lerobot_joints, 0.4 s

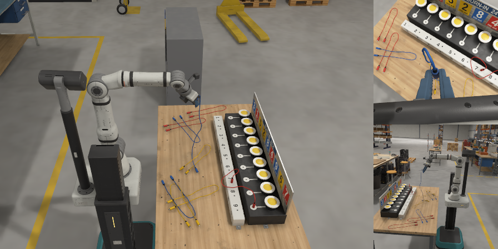R joints 91 -9 99 23 64 -46, 130 -442 467, 34 -43 -84, -77 -63 1, 11. Torso joints 550. Base. Camera -1344 -327 1480, 79 -4 -62, -4 -100 1
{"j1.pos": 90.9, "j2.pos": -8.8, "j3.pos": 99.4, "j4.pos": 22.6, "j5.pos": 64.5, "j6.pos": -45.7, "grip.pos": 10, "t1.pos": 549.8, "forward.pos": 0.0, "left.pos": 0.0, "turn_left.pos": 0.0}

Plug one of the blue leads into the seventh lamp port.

{"j1.pos": 88.0, "j2.pos": -14.6, "j3.pos": 90.8, "j4.pos": 17.6, "j5.pos": 62.6, "j6.pos": -25.3, "grip.pos": 0, "t1.pos": 549.8, "forward.pos": 0.0, "left.pos": 0.0, "turn_left.pos": 0.0}
